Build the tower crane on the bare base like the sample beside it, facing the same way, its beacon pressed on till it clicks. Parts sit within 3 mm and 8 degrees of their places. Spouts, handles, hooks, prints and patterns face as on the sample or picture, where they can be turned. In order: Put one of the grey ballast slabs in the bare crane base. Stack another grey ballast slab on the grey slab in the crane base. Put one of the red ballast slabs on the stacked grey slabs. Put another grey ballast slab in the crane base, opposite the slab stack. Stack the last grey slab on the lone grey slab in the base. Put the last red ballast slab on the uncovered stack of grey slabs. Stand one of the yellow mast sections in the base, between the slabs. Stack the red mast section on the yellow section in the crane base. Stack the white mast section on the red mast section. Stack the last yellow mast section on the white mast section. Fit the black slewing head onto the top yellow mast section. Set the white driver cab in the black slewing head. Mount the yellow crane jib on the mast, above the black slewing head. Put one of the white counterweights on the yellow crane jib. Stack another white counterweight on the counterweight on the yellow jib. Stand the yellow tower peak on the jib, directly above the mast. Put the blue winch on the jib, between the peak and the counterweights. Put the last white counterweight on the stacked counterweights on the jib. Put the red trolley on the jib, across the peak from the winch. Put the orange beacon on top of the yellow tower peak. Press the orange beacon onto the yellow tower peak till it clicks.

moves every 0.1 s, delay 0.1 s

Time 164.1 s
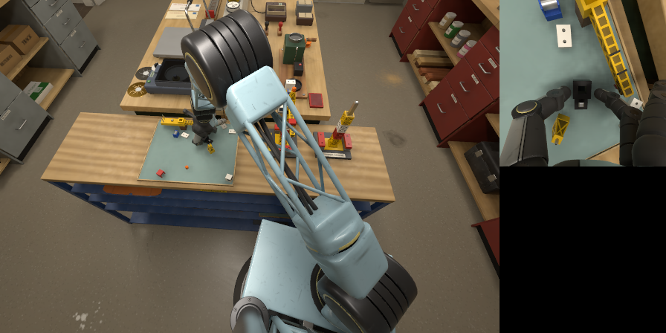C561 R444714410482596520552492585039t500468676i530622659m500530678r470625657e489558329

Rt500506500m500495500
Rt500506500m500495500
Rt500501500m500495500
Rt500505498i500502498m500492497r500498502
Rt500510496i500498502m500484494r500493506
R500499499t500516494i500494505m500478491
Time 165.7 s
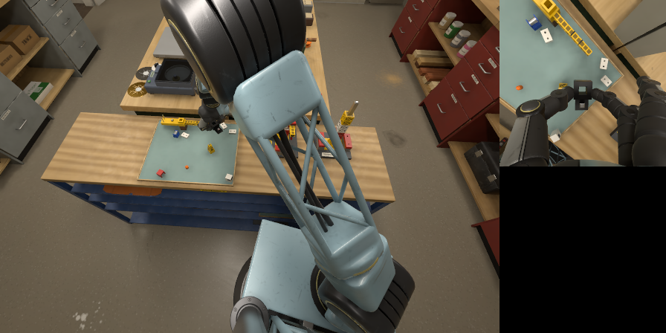C561 R466678402491596526583493556028t500473676i530601674m500525678r470600674e495531301

R544459484500526499500
R546460484500526498500i500497501
R546460483499525498500i500496501r500498501
R546461483499525499500
R548462484500521499500
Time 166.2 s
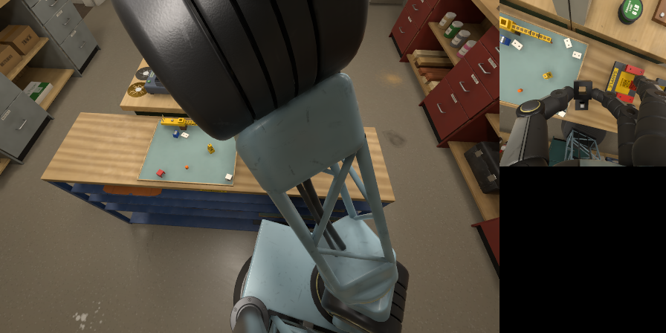C561 R490656394504596527599493512028t500473676i530596676m500525678r470596676e500519280

R550465484500516499500
R554471487499509499500
R558477492
R561484499
R562490503
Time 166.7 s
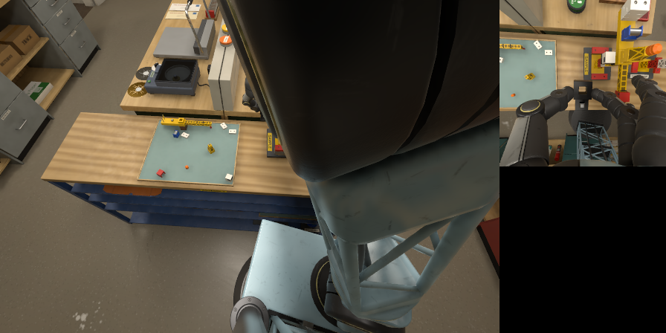C561 R519640387509596526599493492028t500473676i530594676m500525678r470595676e517510272

R562494507
R562496509500501499500
R560497509e513500514
R557497509e507502515
R555498510e508503517
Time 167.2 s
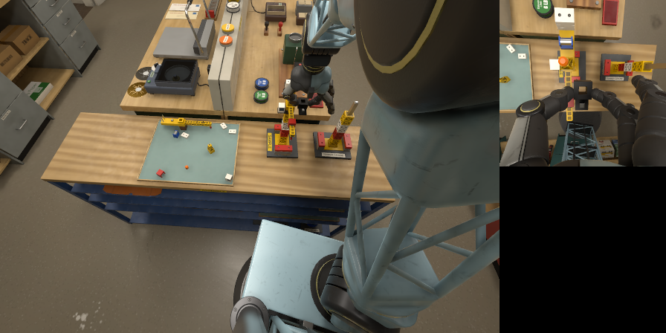C561 R549638390509596525599493492028t500473676i530594676m500525678r470595676e526508277

R555498510e511503519
R557498510e506505523
R558499510e494511530
R557499511e494514533
R553500511e505511529
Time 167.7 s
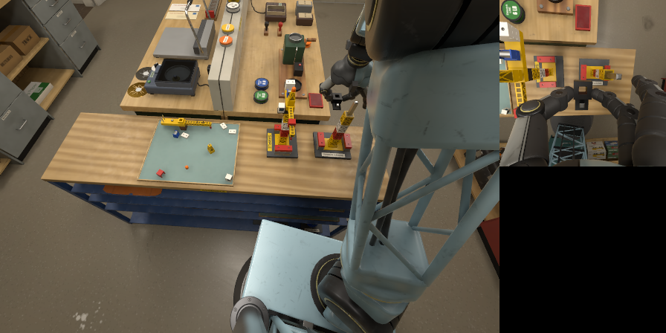C561 R584637396510596525599492492028t500473676i530594676m500525678r470595676e528513293

R544500508e515506521
R529500505e516502512
R514500503
hold
hold
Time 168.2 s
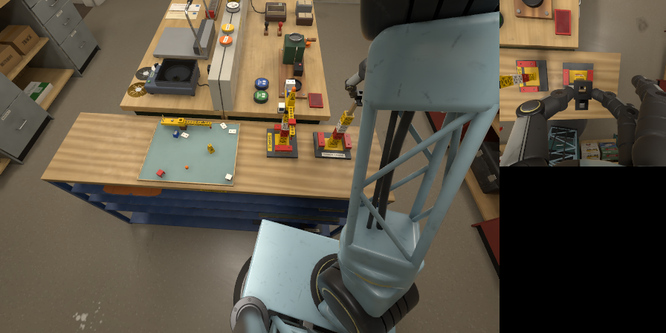C561 R601637400510596525599492492028t500473676i530594676m500525678r470595676e534514300

hold
hold
R501503500
R501505501499500500500
R501508502498500501500
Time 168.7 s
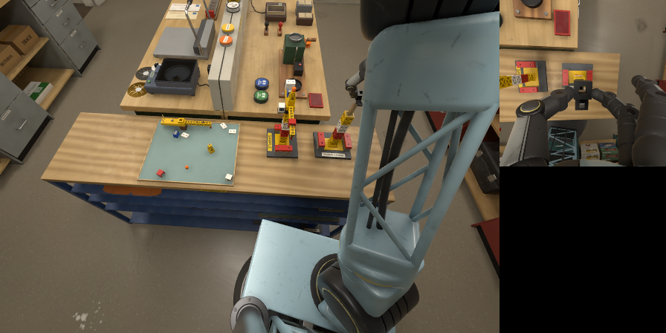C561 R601638400510596525599492492028t500473676i530594676m500525678r470595676e534515301

R501509502
R501508501
R500506500
R500505500500499500500
R500508500
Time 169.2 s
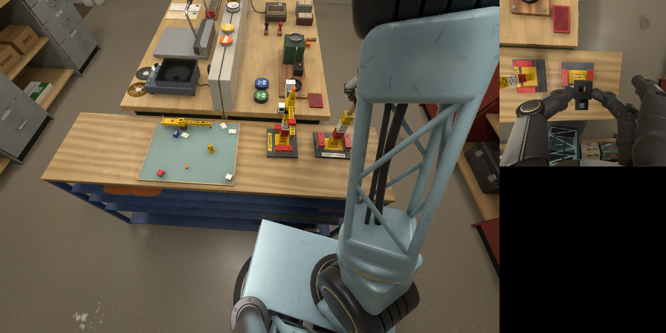C561 R601642401509597524599492492028t500473676i530594676m500525678r470595676e534516304

R500519500
R500531500
R500537500
R500534500
R500520499t500509498m500488496
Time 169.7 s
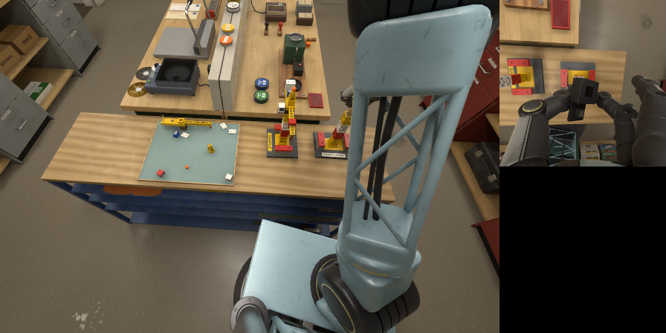C561 R601653401509597523599492493009t500481673i530594676m500513674r470595676e535519309

R500511499
hold
Rt500509498m500487496
hold
hold
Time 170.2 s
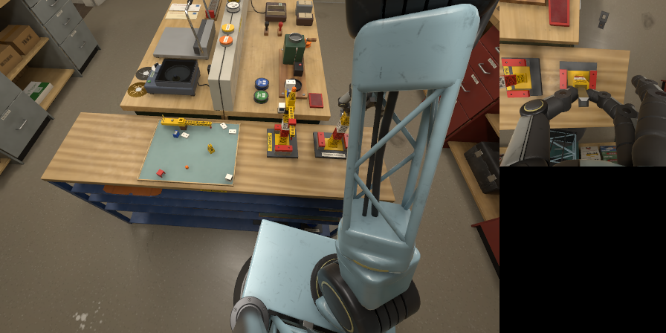C561 R601658401509597524599492493009t500481674i530594676m500513674r470595676e536521312

hold
hold
hold
Rt500508497m500489496
Rt500503499m500495498
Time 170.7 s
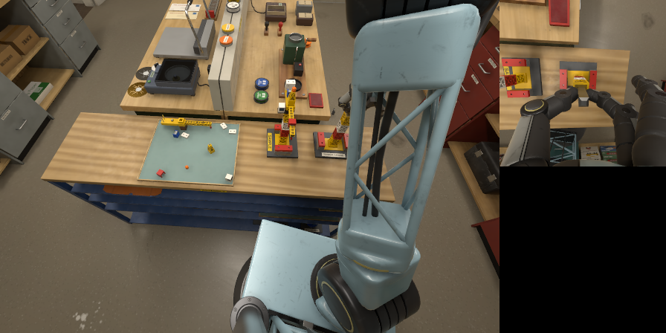C561 R601657401509597524599493493009t500481674i530594676m500513675r470595676e536521312

Rt500499500m500500501
Rm500501500
Rt500499500
Rt500499500m500501499
R500500500t500498500i500502499m500503500r500502499
